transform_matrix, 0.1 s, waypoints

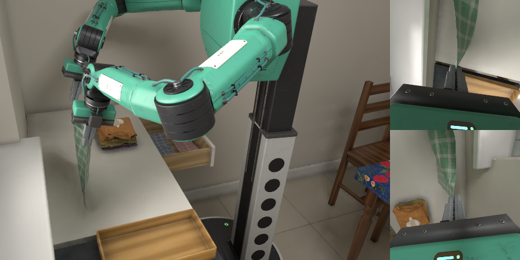R 594 -67 1090, 32 3 -95, 92 23 32, 2. L 556 171 1056, 26 -6 -97, -96 -13 -25, 2. Base. Camera 524 1142 1633, -25 -84 -49, -97 25 7
right matrix: -0.226 0.919 0.324 0.594 0.973 0.228 0.033 -0.067 -0.043 0.323 -0.946 1.090; gripper: 0.002
left matrix: 0.112 -0.960 0.255 0.556 -0.990 -0.131 -0.059 0.171 0.090 -0.246 -0.965 1.056; gripper: 0.002
base: 0.000 0.000 0.000

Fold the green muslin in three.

right matrix: -0.143 0.948 0.284 0.597 0.990 0.139 0.035 -0.070 -0.007 0.286 -0.958 1.076; gripper: 0.000
left matrix: 0.132 -0.955 0.266 0.558 -0.991 -0.129 0.030 0.176 0.006 -0.268 -0.963 1.060; gripper: 0.001
